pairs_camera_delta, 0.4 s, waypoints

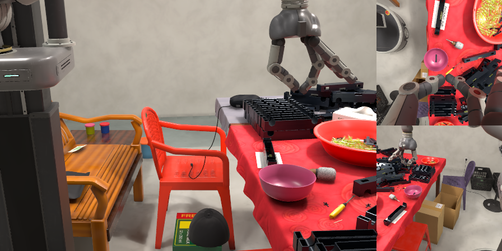R 249 -95 1020, 6 95 31, 100 -7 3, 0, tips 0 2 168, 30 126 156, 0 25 178, -30 126 156. Camera 514, -2 -95 -31

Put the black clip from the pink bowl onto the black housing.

position x=+2 y=+96 z=+31 grip=+1 thumb thumb_x=+0 thumb_y=+0 thumb_z=+0 index index_x=+0 index_y=+0 index_z=+0 middle middle_x=+0 middle_y=+0 middle_z=+0 ring ring_x=+0 ring_y=+0 ring_z=+0
